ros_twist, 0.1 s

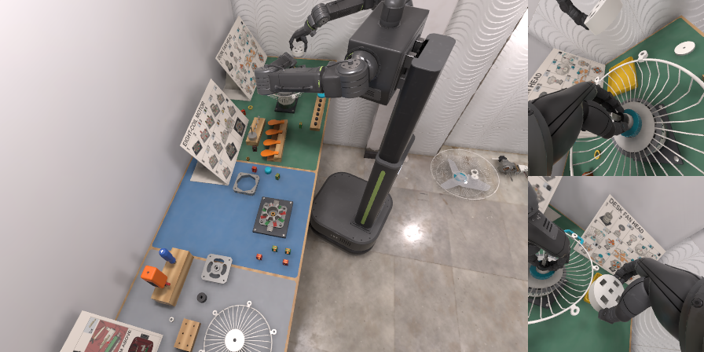R 511 -220 258, 1 0 -100, 98 17 1, 52, tips 13 6 105, 20 73 105, 6 70 105, -8 36 47, -18 35 43. L 507 -83 150, -1 1 -100, -71 70 2, 14, tips 13 -24 105, 20 -51 105, 5 -51 105, -8 -36 47, -18 -35 43. Base. Camera -174 972 1127, 38 -43 -82, -83 -55 -9

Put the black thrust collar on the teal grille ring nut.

right_twist: {linear: {x: 0.000, y: 0.000, z: 0.000}, angular: {x: 0.00, y: 0.00, z: 0.00}}
right_gripper: {position: 0.038}
right_thumb: {thumb_x: 0.000, thumb_y: 0.000, thumb_z: 0.000}
right_index: {index_x: 0.000, index_y: 0.000, index_z: 0.000}
right_middle: {middle_x: 0.000, middle_y: 0.000, middle_z: 0.000}
right_ring: {ring_x: 0.000, ring_y: 0.000, ring_z: 0.000}
right_little: {little_x: 0.000, little_y: 0.000, little_z: 0.000}
left_twist: {linear: {x: -0.003, y: 0.001, z: -0.004}, angular: {x: 0.00, y: 0.00, z: 0.00}}
left_gripper: {position: 0.000}
left_thumb: {thumb_x: 0.000, thumb_y: 0.000, thumb_z: 0.000}
left_index: {index_x: 0.000, index_y: 0.000, index_z: 0.000}
left_middle: {middle_x: 0.000, middle_y: 0.000, middle_z: 0.000}
left_ring: {ring_x: 0.000, ring_y: 0.000, ring_z: 0.000}
left_little: {little_x: 0.000, little_y: 0.000, little_z: 0.000}
cmd_vel: {linear: {x: 0.000, y: 0.000}, angular: {z: 0.00}}
